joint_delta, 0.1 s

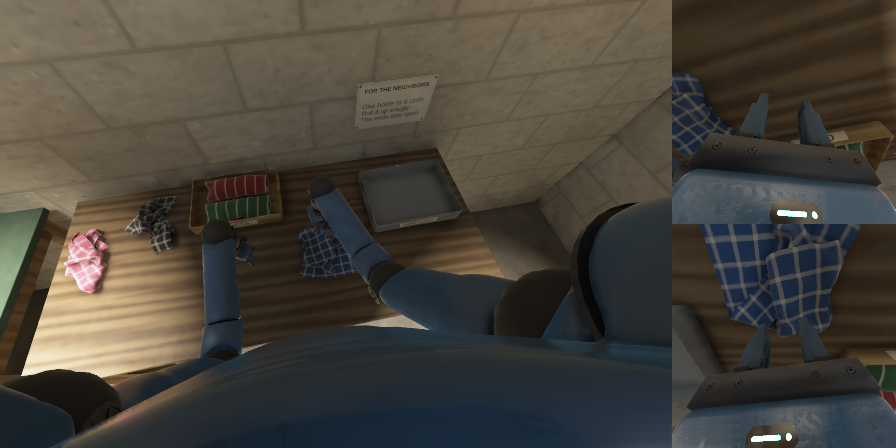R joints -19 20 72 0 -92 10, 531 -58 106, 0 0 -100, -16 99 0, 41. L joints 1 1 97 0 -94 -28, 463 221 109, 8 0 -100, 45 89 3, 43. Torso joints 840. Base. Camera 94 -13 928, 47 -9 -88, -19 -98 0

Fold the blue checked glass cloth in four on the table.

R507479546500474428500 L472498498501495454500 B500500500
